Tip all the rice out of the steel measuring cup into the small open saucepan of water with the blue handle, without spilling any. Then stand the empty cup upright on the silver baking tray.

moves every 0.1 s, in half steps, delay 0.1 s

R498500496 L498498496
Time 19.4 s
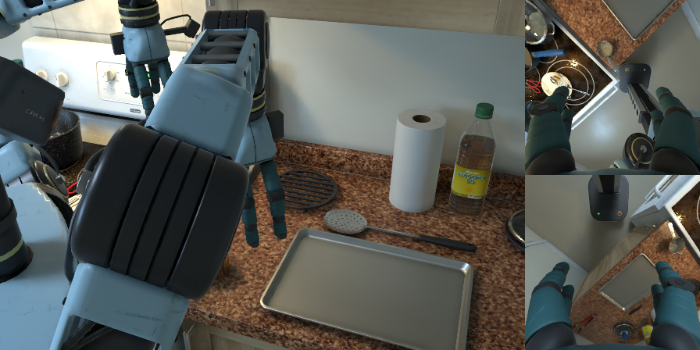C533 R495602392500600500461500592112t519434631i519566631m481566631r481434631e487549316 L456592453500600500539500408112t519566631i519434631m481434631r481566631e383561449

L505508507503500494500
L514526523507498487500
L526548546512496478500
R499498499 L535566565517494470500
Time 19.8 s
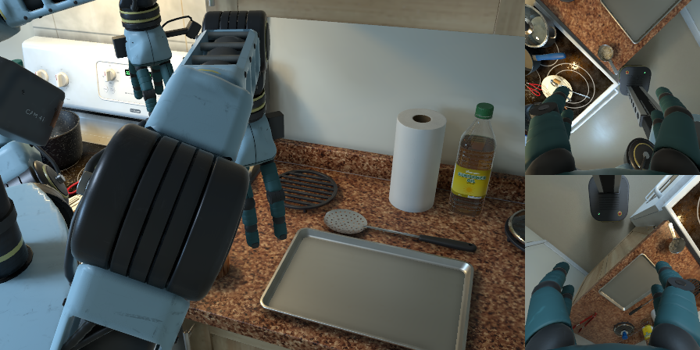C533 R495602392500600500461500592112t519434631i519566631m481566631r481434631e487549316 L457594455504600502539500408112t519566631i519434631m481434631r481566631e383562450

L543578577520494464500
L548586584521494459500e468564535
L549588586522492458500
L550590584524492456500
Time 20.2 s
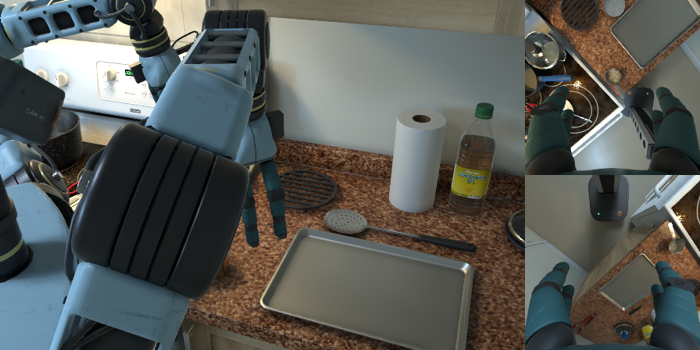C533 R495602392500600500461500592112t519434631i519566631m481566631r481434631e487549316 L466609470525596513544501410112t519566631i519434631m481434631r481566631e378573457

L550590584524492456500
L550590584524494456500
L551592587525492458500
L551592587526492456500
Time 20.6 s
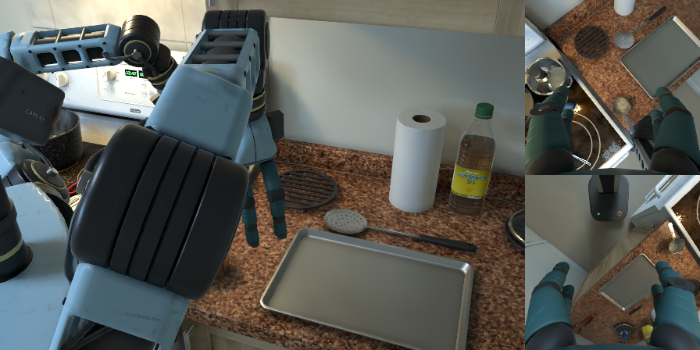C533 R495602392500600500461500592112t519434631i519566631m481566631r481434631e487549316 L475623485546585526548501412112t519566631i519434631m481434631r481566631e374581460

L547596581524488459500
L544602573518482465500
L530608541507476477500
L510610501496470496500
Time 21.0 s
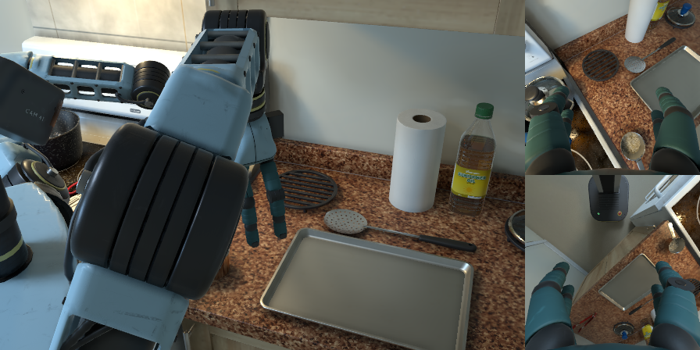C533 R495602392500600500461500592112t519434631i519566631m481566631r481434631e487549316 L482637498557573537554500416112t519566631i519434631m481434631r481566631e376583462

L487604458486466509500
L468596428481464518500
L458584410478462521500
L455580402477464522500
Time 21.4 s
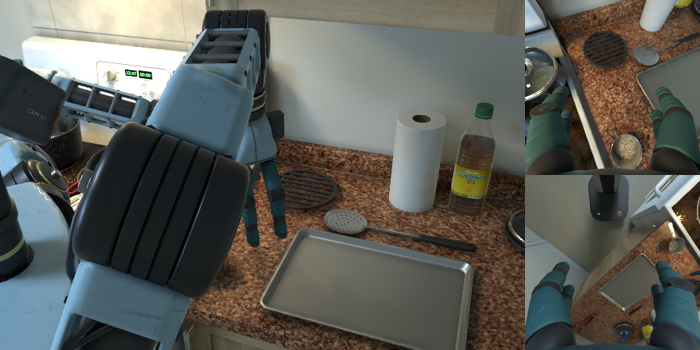C533 R495602392500600500461500592112t519434631i519566631m481566631r481434631e487549316 L479656490545579541571497429112t519566631i519434631m481434631r481566631e381590469

L454576399476464524500
L453576400476464524500
L455570407477468522500
L461560418481472521500
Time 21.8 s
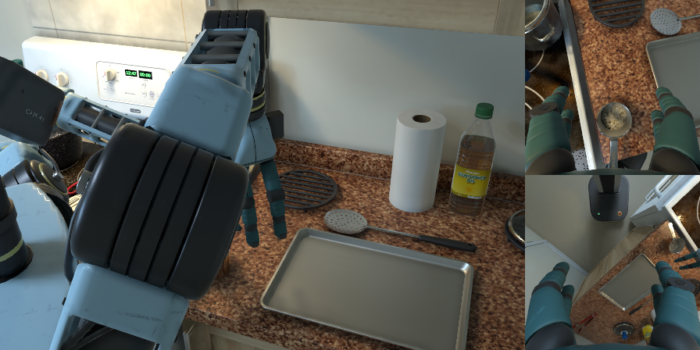C533 R495602392500600500461500592112t519434631i519566631m481566631r481434631e486549316 L473667476529588538582497443112t519566631i519434631m481434631r481566631e385596472

L472542439486480515500
hold
L491508483
hold
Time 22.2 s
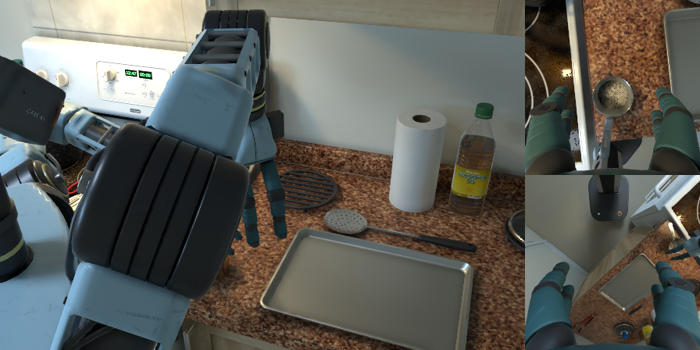C533 R495602392500600500461500592112t519434631i519566631m481566631r481434631e486549316 L468674467519592534588500452112t519566631i519434631m481434631r481566631e389604475

hold
hold
hold
hold
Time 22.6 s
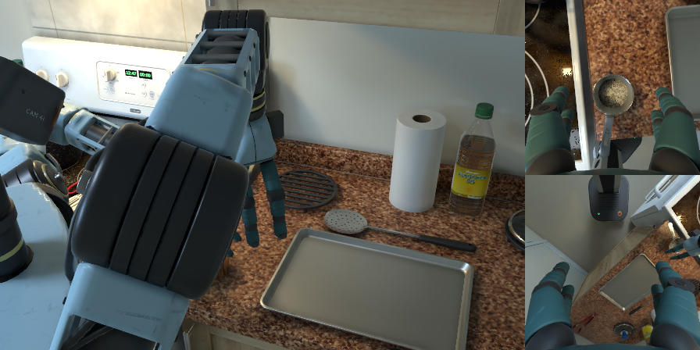C533 R495602392500600500461500592112t519434631i519566631m481566631r481434631e486549316 L468674467518593533588500453112t519566631i519434631m481434631r481566631e389605476

L498498496
L498498493
hold
L498498496
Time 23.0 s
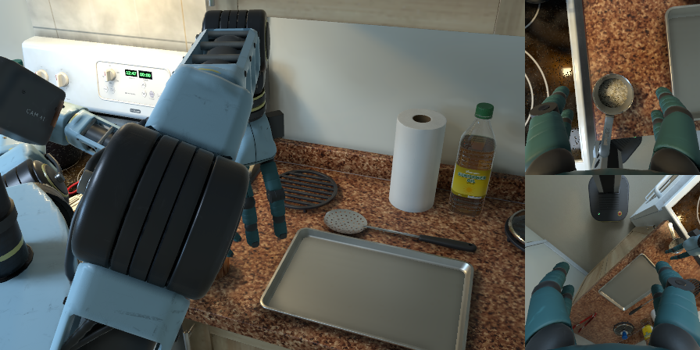C533 R495602392500600500461500592112t519434631i519566631m481566631r481434631e486549316 L468674467518593533588500453112t519566631i519434631m481434631r481566631e389605476

hold
hold
L501510501500498500500t500495500i500505500m500505500r500495500
L505524507
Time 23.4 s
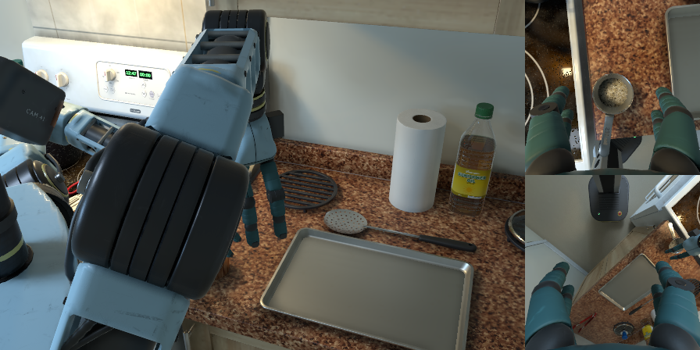C533 R495602392500600500461500592112t519434631i519566631m481566631r481434631e486549316 L468674467518593533588500453112t519566631i519434631m481434631r481566631e389605476

L506540508500496500500t500495500i500505500m500505500r500495500
L508548510500496500500t500495500i500504500m500505500r500495500
L506552505500494500500t500495500i500505500m500505500r500495500
L503552503t500495500
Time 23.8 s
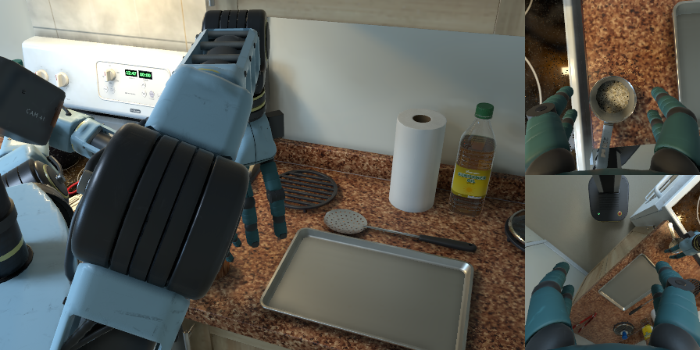C533 R495602392500600500461500592112t519434631i519566631m481566631r481434631e486549316 L469681468517593533589500455102t519559631i519440631m481441631r481559631e391609476

L501546501t500496500i500504500m500504500r500496500
L500542500t500496500i500504500m500504500r500496500
L500534497t500496500i500504500m500504500r500496500
L500526497t500496500i500504500m500504500r500496500
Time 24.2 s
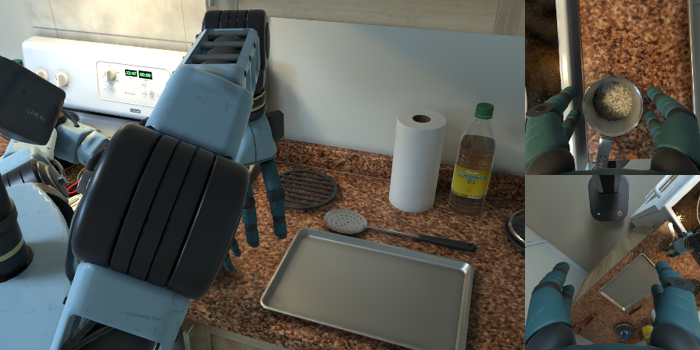C533 R495602392500600500461500592112t519434631i519566631m481566631r481434631e486549316 L469688469516593534590500456092t519553631i519445631m481445631r481555631e392614477

L500520497t500496500i500504500m500504500r500496500
L497516497t500496500i500504500m500504500r500496500
L497510497t500496500i500504500m500504500r500496500
L500506497t500496500i500504500m500504500r500496500
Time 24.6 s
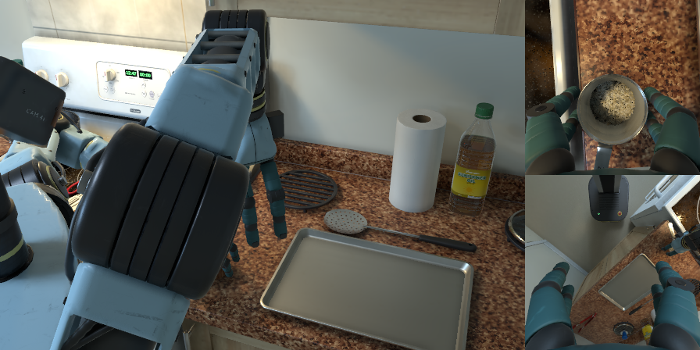C533 R495602392500600500461500592112t519434631i519566631m481566631r481434631e486549316 L469692469516593534590500456083t519549631i519449631m481450631r481550631e393617477

L500502497t500496500i500504500m500504500r500496500
Lt500495500i500504500m500504500r500496500
Lt500495500i500504500m500504500r500496500
Lt500495500i500504500m500504500r500496500
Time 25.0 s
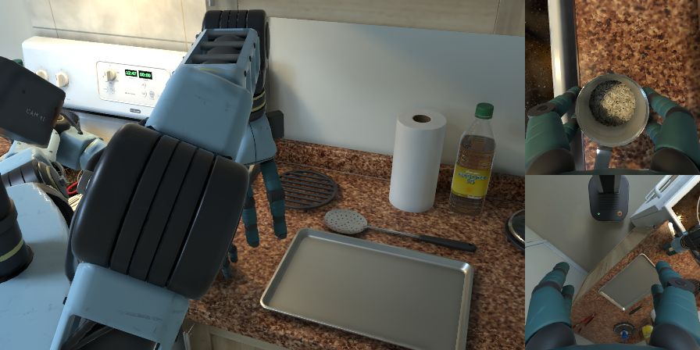C533 R495602392500600500461500592112t519434631i519566631m481566631r481434631e486549316 L470693469516593534590500456074t519544631i519454631m481454631r481546631e393617477

Lt500495500i500504500m500504500r500496500
Lt500495500i500505500m500505500r500495500
Lt500495500m500505500r500495500
Lt500501500i500499500m500505500r500495500
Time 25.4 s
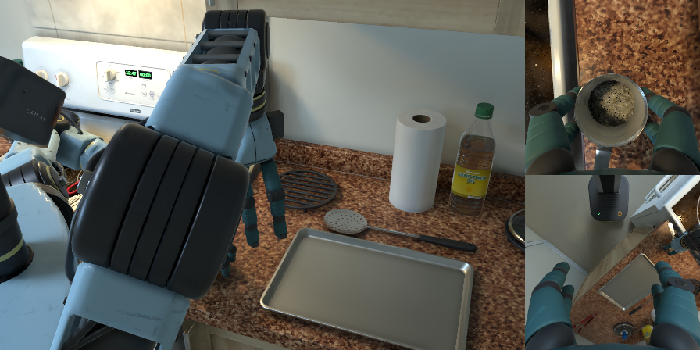C533 R495602392500600500461500592112t519434631i519566631m481566631r481434631e486549316 L470693469516593534590500456066t519539631i519457631m481458631r481541631e393617477

Lt500501500i500499500m500499500r500495500
Lt500499500i500501500m500501500r500499500
Lt500494500i500508500m500507500r500493500
Lt500490499i500514499m500514499r500487499
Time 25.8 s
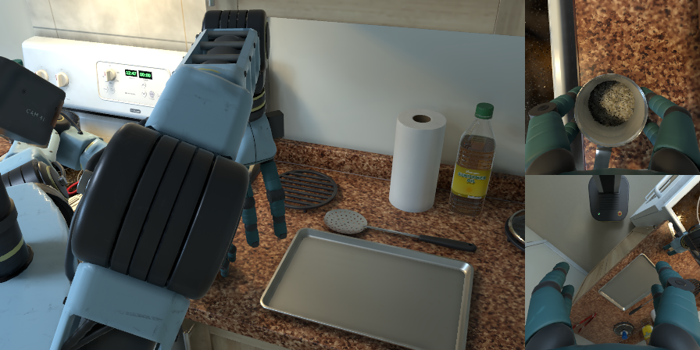C533 R495602392500600500461500592112t519434631i519566631m481566631r481434631e486549316 L470693469516593534590500456067t519539631i519456631m481458631r481540631e393617477

Lt500489499i500517499m500518499r500483498
Lr500484498
L499486499m500516498
L497464500
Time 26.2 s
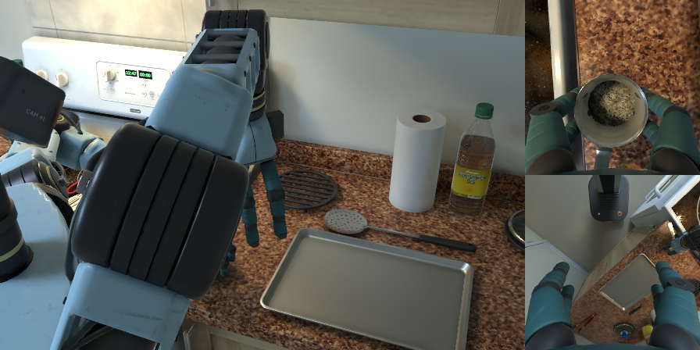C533 R495602392500600500461500592112t519434631i519566631m481566631r481434631e486549316 L469693469516593534590500456063t519538631i519459631m481460631r481538631e393617477

L495432506500498500500
L489402517500496500500
L480384536500492500500
L469382558500492500500t500488498i500517498m500517498r500483497
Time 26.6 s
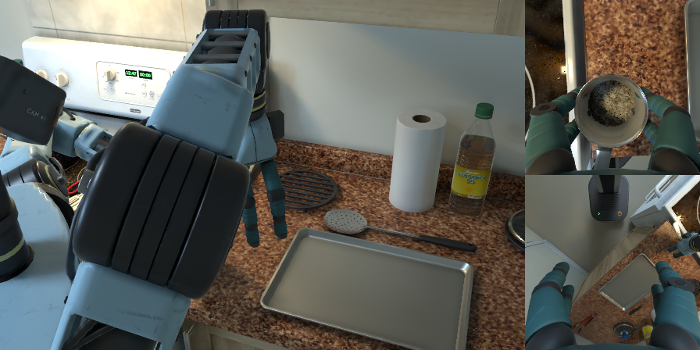C533 R496602392500600500461500592112t519434631i519566631m481566631r481434631e486549316 L469682471516593534590500457063t519538631i519459631m481460631r481538631e391611476

L460394580500490500500
L451410598500490500500e445396447
L444428611500488500500
L440444622501488499500
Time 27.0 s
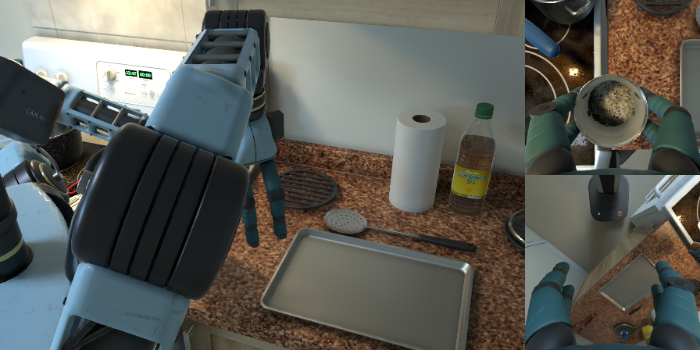C533 R495602392500600500461500592112t519434631i519566631m481566631r481434631e487549316 L461665486514593534593500462062t519537631i519459631m481460631r481538631e381588468

L438458625501484499500
L438470625500480497500
L443478613498472496500
L450486596495464493500
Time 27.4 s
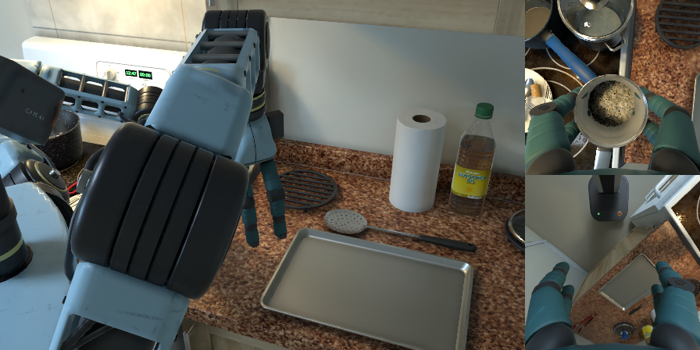C533 R495602392500600500461500592112t519434631i519566631m481566631r481434631e487549316 L451660507512593534596498472062t519537631i519459631m481460631r481538631e377583463

L458490578492456490500
L466494564491452489500
L470496557492450488500
L473498551492450488500
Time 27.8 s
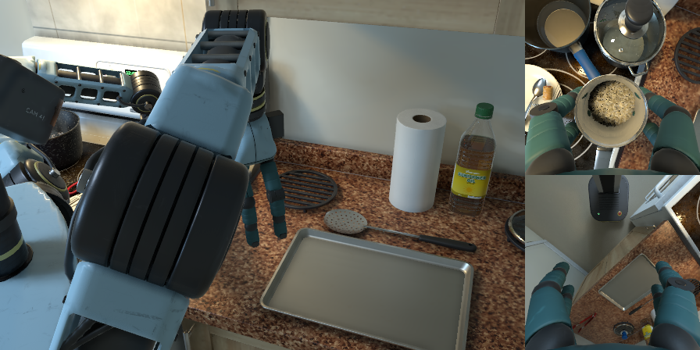C533 R495602392500600500461500592112t519434631i519566631m481566631r481434631e487549316 L446659518509594533600492494062t519537631i519459631m481460631r481538631e377584464

L473498551492452488500
L474498552492452488500
L471500555492452488500
L470500559492452488500
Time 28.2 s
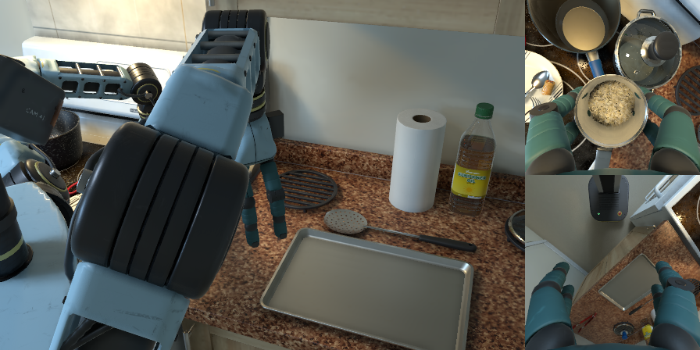C533 R495602392500600500461500592112t519434631i519566631m481566631r481434631e487549316 L442659527507595530597486522062t519537631i519459631m481460631r481538631e378586465

L466500564494456489500
L465502568495464490500
L470502557497474494500
L479500535
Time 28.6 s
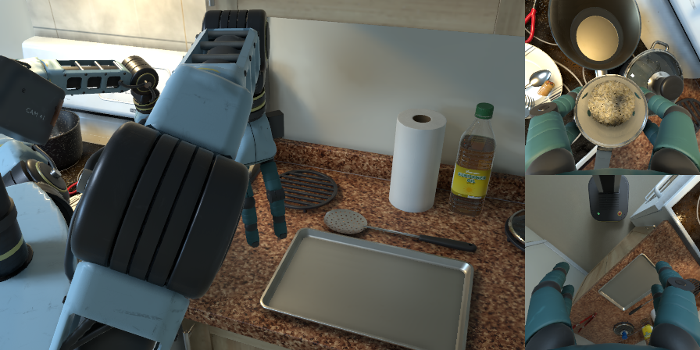C533 R495602392500600500461500592112t519434631i519566631m481566631r481434631e487549316 L437660538507596527588481544062t519537631i519459631m481460631r481538631e380590468

hold
L496496502501498499500
hold
hold
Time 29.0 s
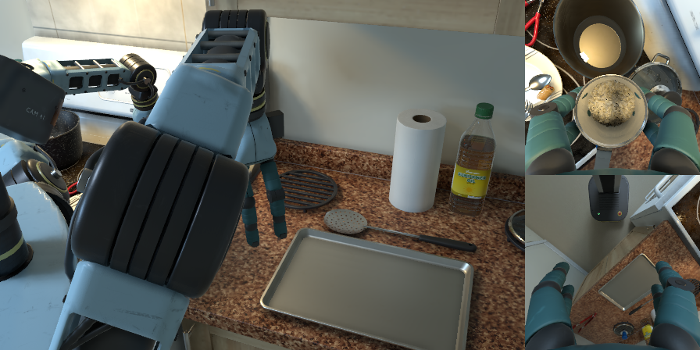C533 R495602392500600500461500592112t519434631i519566631m481566631r481434631e487549316 L435660541506596527586481548062t519537631i519459631m481460631r481538631e381592470

L498498496
hold
hold
hold
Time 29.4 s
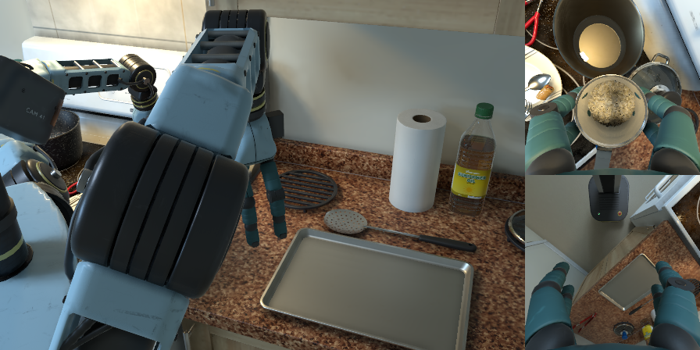C533 R495602392500600500461500592112t519434631i519566631m481566631r481434631e487549316 L435660541506596527585481548062t519537631i519459631m481460631r481538631e381591469

L500496503500490497500
L499496510500480494500
L499496516498472493500
L498498517498466490500
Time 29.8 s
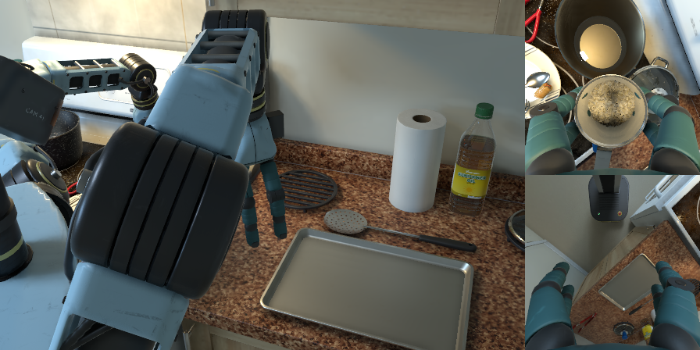C533 R495602392500600500461500592112t519434631i519566631m481566631r481434631e487549316 L435660542506596527582479553062t519537631i519459631m481460631r481538631e382592470

L497498521500462489500
L495498523501458487500
L495496526502454486500
L494494527504452484500
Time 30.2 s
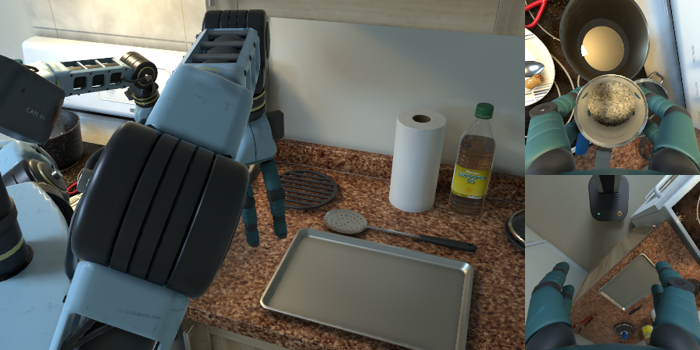C533 R495602392500600500461500592112t519434631i519566631m481566631r481434631e487549316 L435660546506596528567475570062t519537631i519459631m481460631r481538631e383594471

L494496527505452483500
L494498527505454483500
L491498530506454481500
L489498530509456481500
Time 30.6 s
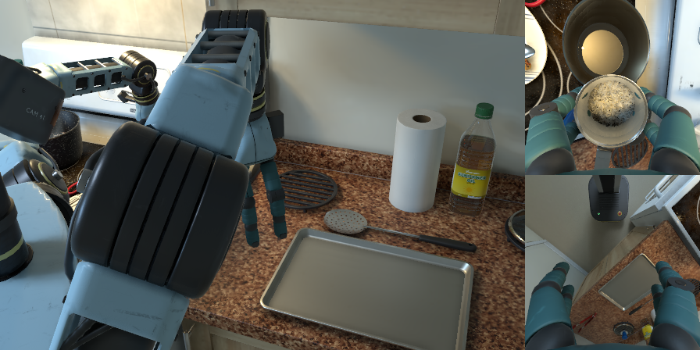C533 R495602392500600500461500592112t519434631i519566631m481566631r481434631e487549316 L434660551507595532544468584062t519537631i519459631m481460631r481538631e384596472

L489498530510456480500
L487498529512458478500
L486496530515458478500
L483496530516460477500e493500496
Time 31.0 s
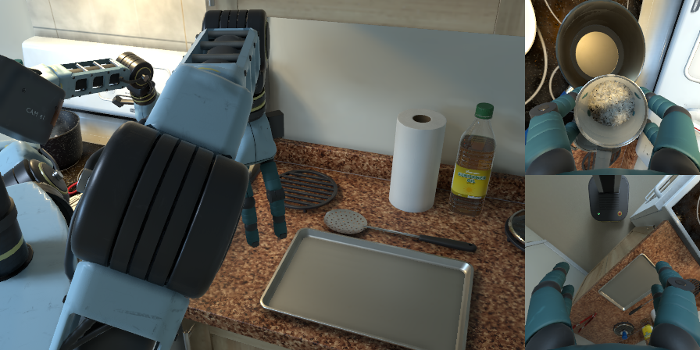C533 R495602392500600500461500592112t519434631i519566631m481566631r481434631e487549316 L432660557509592539518460590062t519537631i519459631m481460631r481538631e385596473

L482496532520462475500e490500496
L480496531523464475500e487492491
L480496531527468473500
L480496528530470473500
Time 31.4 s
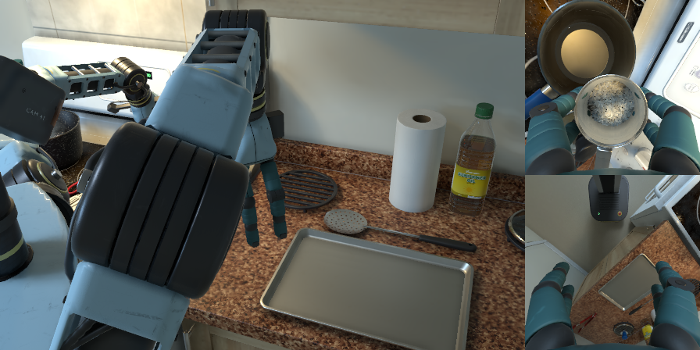C533 R495602392500600500461500592112t519434631i519566631m481566631r481434631e487549316 L429660564512584553490448585062t519537631i519459631m481460631r481538631e383595471

L480494528533474473500
L481492526534478472500
L484490526537482471500
L486492525537486471500
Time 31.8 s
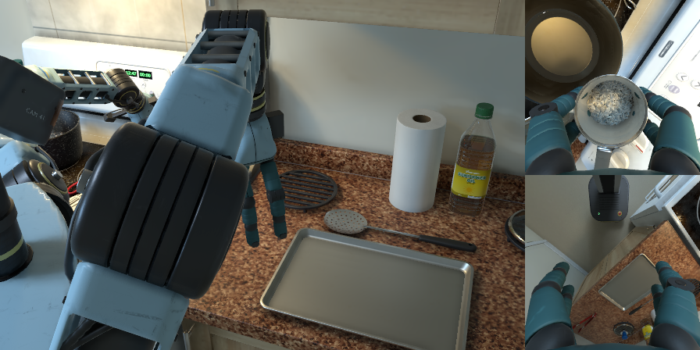C533 R495602392500600500461500592112t519434631i519566631m481566631r481434631e487549316 L427659569515572567472438573062t519537631i519459631m481460631r481538631e381592470

L490492520538490473500
L492494517538496473500
L499494510533500476500
L502494504526504480500
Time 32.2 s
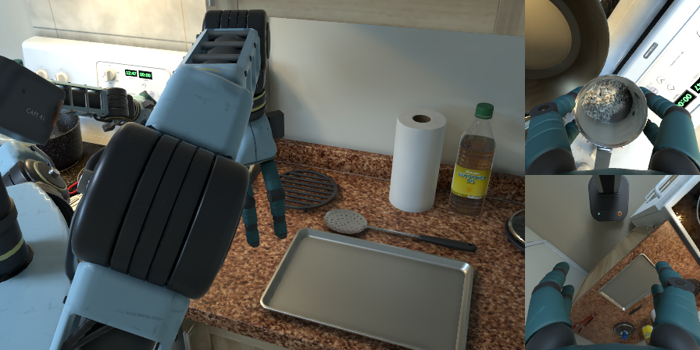C533 R495602392500600500461500592112t519434631i519566631m481566631r481434631e487549316 L425658574521554582458429557062t519537631i519459631m481460631r481538631e379594469

L497490500522502485500e465554487
L497492497519502488500e460572482
Re499502504 L497490497518502489500e458596478
L497492497518504489500e463614472
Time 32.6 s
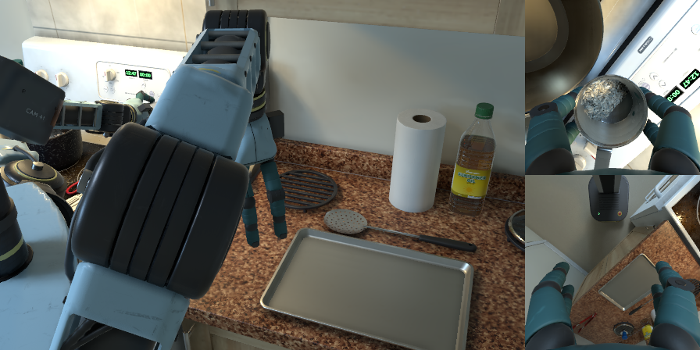C533 R496602392500600500461500592112t519434631i519566631m481566631r481434631e487549316 L424656574526541587453427549062t519537631i519459631m481460631r481538631e373602467

L504494496516506488500e473632467
L510496492515508487500e489630471
L514498491518508484500e500628465
L511492488522510482500e510624460
